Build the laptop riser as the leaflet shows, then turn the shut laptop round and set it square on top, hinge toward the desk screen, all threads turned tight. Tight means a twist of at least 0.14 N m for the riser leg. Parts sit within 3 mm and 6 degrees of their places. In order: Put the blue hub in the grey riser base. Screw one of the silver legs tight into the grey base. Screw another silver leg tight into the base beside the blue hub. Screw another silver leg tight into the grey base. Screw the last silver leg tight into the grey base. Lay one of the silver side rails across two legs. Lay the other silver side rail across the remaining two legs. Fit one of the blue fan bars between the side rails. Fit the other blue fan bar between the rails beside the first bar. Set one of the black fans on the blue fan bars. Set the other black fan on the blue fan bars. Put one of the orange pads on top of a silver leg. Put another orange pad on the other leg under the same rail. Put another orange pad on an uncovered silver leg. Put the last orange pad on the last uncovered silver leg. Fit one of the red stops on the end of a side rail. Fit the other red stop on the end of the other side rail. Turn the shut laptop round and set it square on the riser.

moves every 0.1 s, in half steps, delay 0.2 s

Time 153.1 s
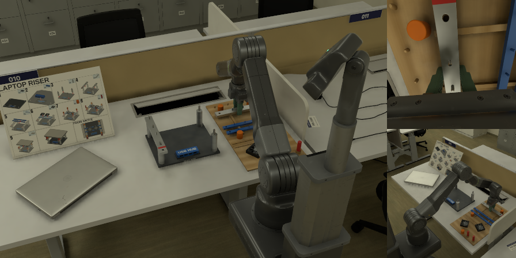C538 R540806669500600500532500405029e540690595

R481418475502548499500
R465406456500564500500
R454404443500572500500
R448414435499576498500
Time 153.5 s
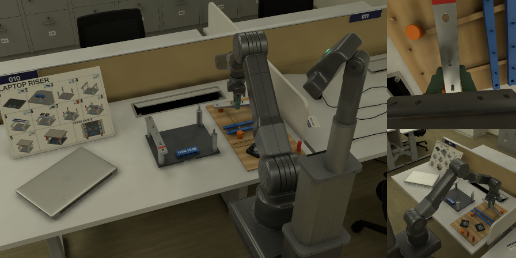C538 R538794666500600501506501400029e540684591

R437436424498578501500
R429458414498578501500
R426478407498576501500
R424492406500574500500
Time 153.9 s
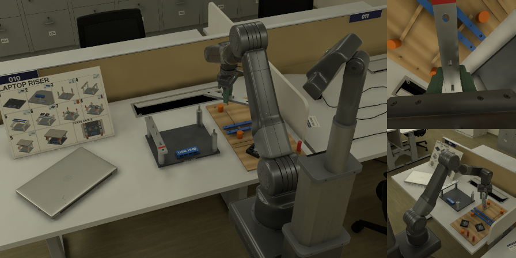C538 R527779653500600501457500409029e536669575

R426498407500572500500
R432500415498566501500
R452510439498548501500
R473518464500528500500
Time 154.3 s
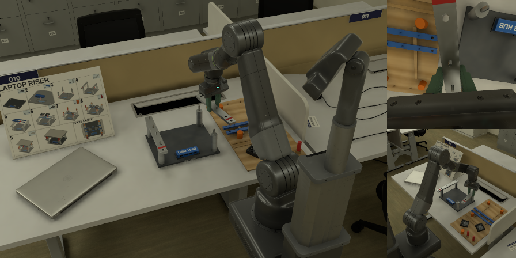C538 R511776633500600501416501446029e530661562

R490514485501512502500
R498504494
hold
hold
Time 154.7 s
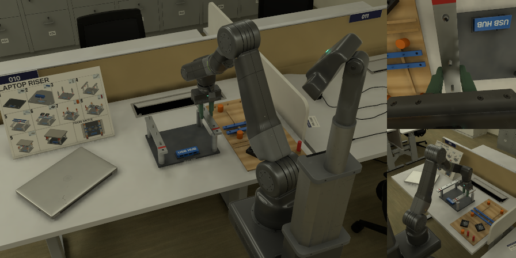C538 R504779624500600501405500468029e527660558

hold
hold
R504498499
hold
R502496499
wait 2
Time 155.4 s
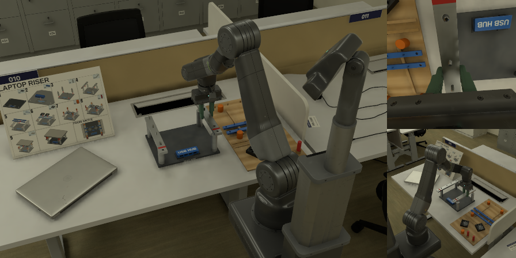C538 R504779624500600501405500468029e527660558

R502498499
R502502499
R501504497
R501506497
R501508497
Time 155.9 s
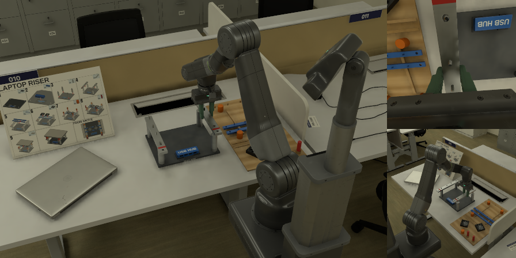C538 R504780625500600501405500468029e527660558

R502508499
R502508499
R502508499
R501508497
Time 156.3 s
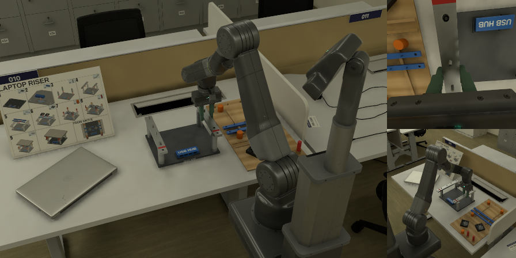C538 R504782625500600500405500468029e526661559

R501508497
R501508497
R502508499
R502508499
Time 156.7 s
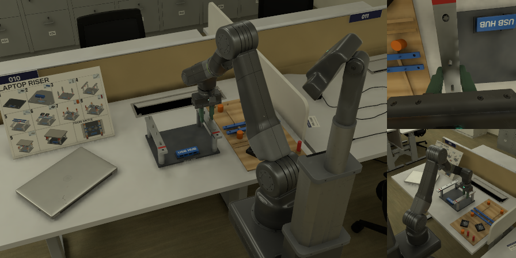C538 R504784624500600501405500468029e526662560

R501508497
R501508497
hold
hold
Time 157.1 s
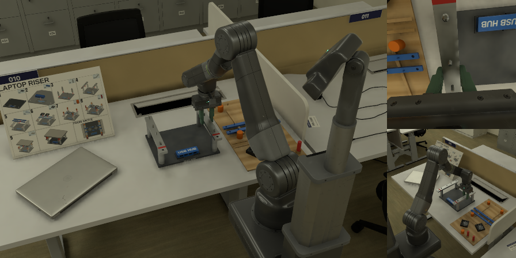C538 R504787624500600501405500468029e525663561

hold
R502498499500500500512
R502496499
hold
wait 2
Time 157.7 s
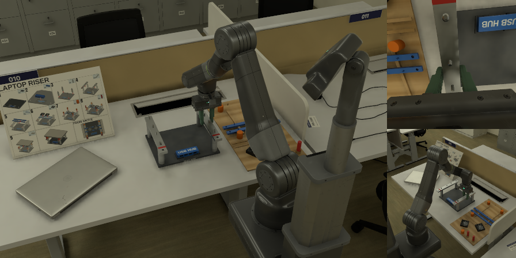C538 R504787625500600501405500468031e525663562

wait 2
R501468497
R504440499500494500496
R515430505500460500500
R531442513500424500493
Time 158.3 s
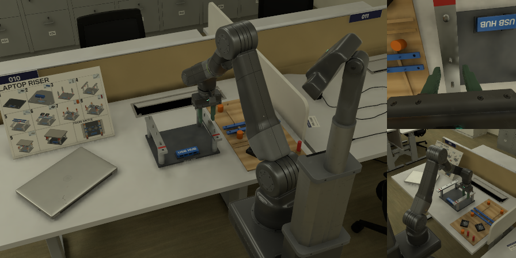C538 R504782625500600501406500467041e526662560

R555464525500404500500
R576486534499400498497
R586498539499398498500
R586500539500398500496
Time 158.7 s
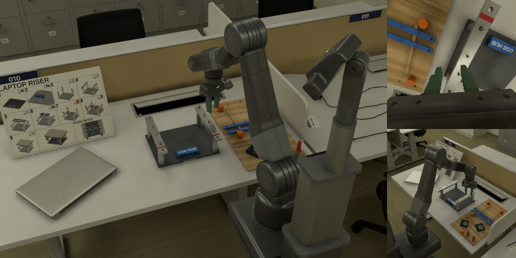C538 R513772629500600500437500422031e532658557

R586502537500400500500
R583504536502406499500
R573510531502432499500
R560514528502462499500
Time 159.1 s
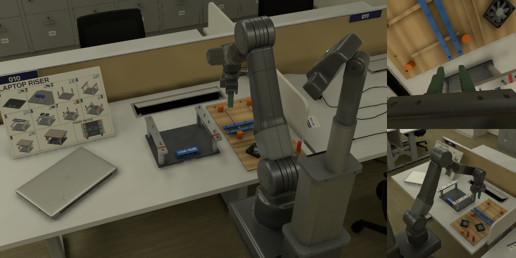C538 R531773637500600499507499400027e539659562

R555522525500484500500
R555526524500494500500
R551526521
R542522518
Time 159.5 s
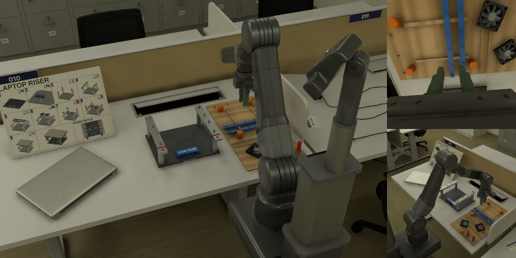C538 R545777644499600499532500405027e544662569

R523512510
hold
hold
R499498496
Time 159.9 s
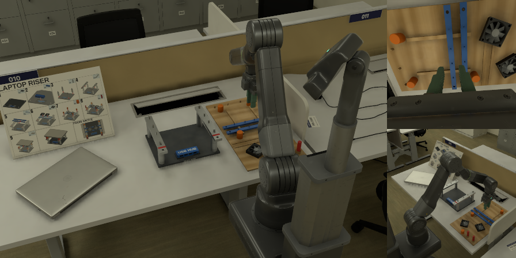C538 R552781647499600499532500405027e548666574

R499504498
R499526498
R499554498
R499584496
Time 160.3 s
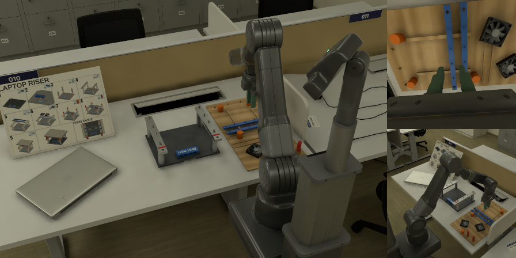C538 R552781647500600500532500405027e548666574

R499598496
R499582498
R499556498
R499528498
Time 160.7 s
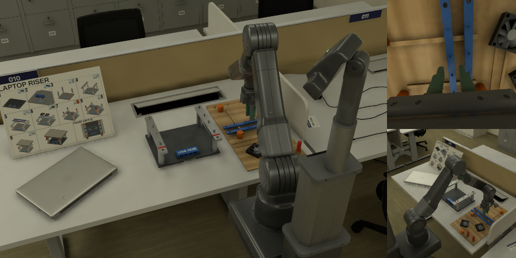C538 R551800647500600499532500405027e546673582

R499512498
hold
hold
R501498497502500499481
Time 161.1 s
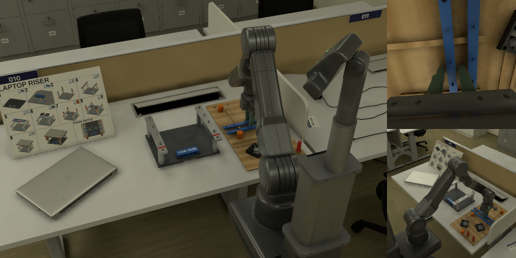C538 R551806647500600500532500405027e546677586

hold
R499500498
hold
hold
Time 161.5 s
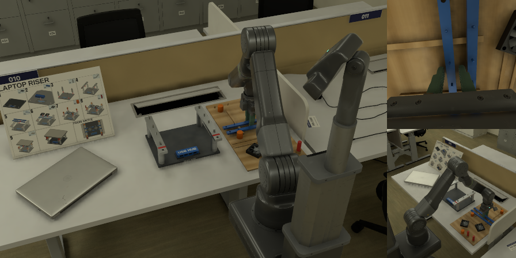C538 R552806647500600500532500405027e546677586

hold
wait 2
R497468497
R491434495
R477402490
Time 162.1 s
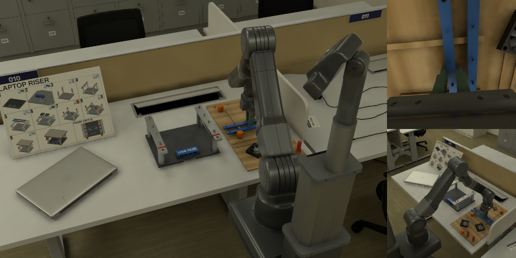C538 R551806647500600500532500405015e545677586

R457388485
R432394475
R408418468
R388454463
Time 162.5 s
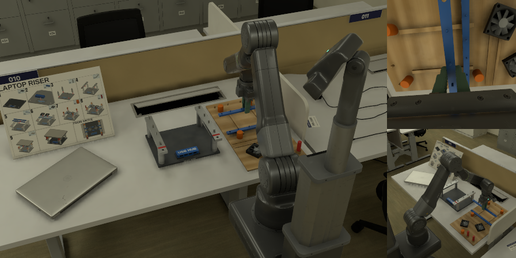C538 R545785645500600501532501405015e545667575

R378482458498500501500
R375498455
R373498456
R373498456
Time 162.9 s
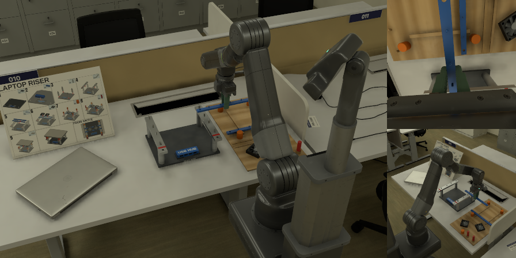C538 R520776636500600500532500405015e536662565

R373498456
R375500457
R385502460
R415510469
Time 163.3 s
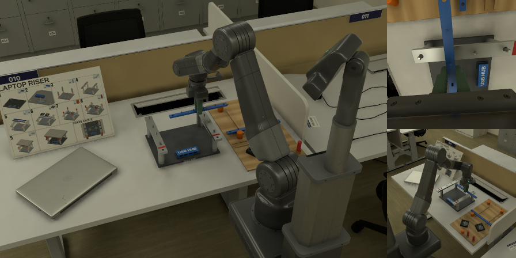C538 R493776627500600500532500405015e524662559

R447518480
R477514492
hold
hold
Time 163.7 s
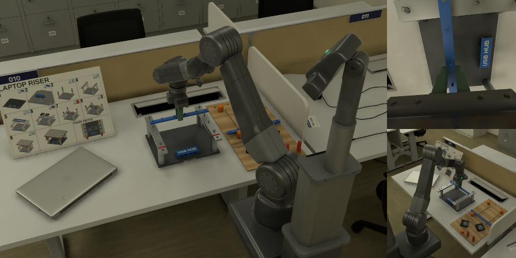C538 R476779621500600500532500405015e514665557

hold
hold
hold
R504498499
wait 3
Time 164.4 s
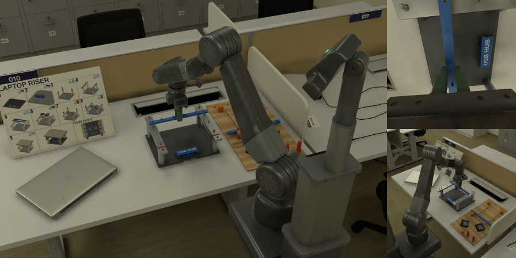C538 R476779621500600500532500405015e513666557

R502500499
R502504499
R502506499
R504506499
R504508499
R502508499
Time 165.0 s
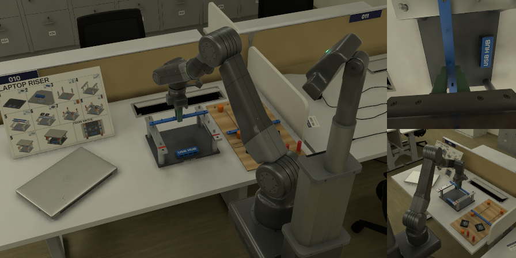C538 R476780622500600500532500405015e513666557

R502508499
R502508499
R501508497
R501508497
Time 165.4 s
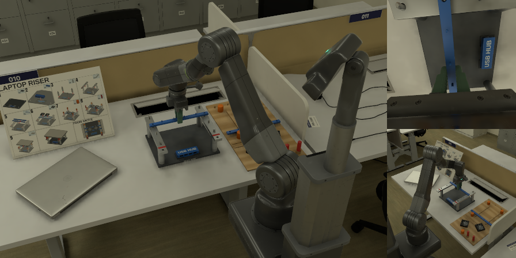C538 R476782622500600500532500405015e513667558

R502504499
R502500499
hold
hold
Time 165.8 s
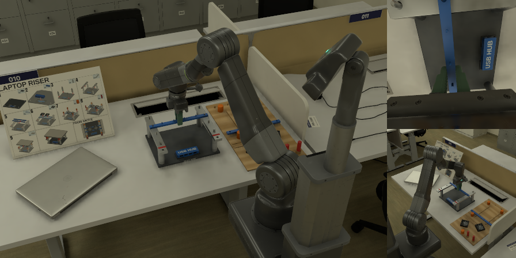C538 R476784621500600500532500405015e512667559

R502498499500500500512
R502496499
hold
hold
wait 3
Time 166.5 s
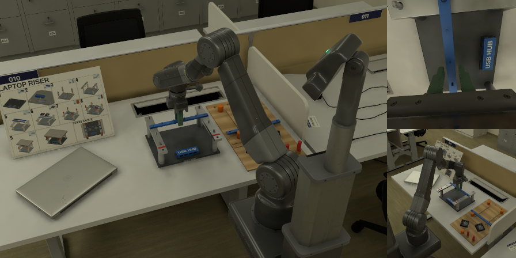C538 R476784622500600500532500405027e512667559

hold
R502468499
R509440501
R548436507
R590454516500500500503
R619476524
R628492524500500500504
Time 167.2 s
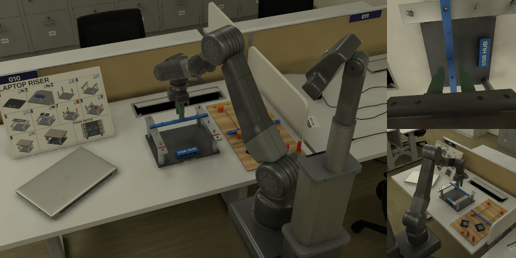C538 R480775622500600500532500405027e517663556

R633498525
R631498526
R628500524
R621504523
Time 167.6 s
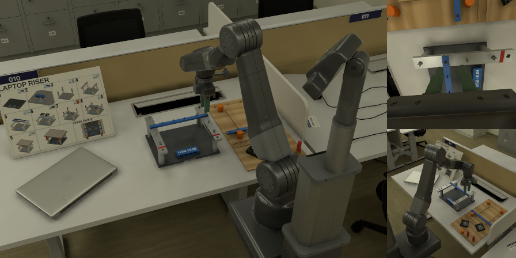C538 R503772627500600500532500405031e530658557

R600508518
R579512516
R567518512
R565520511
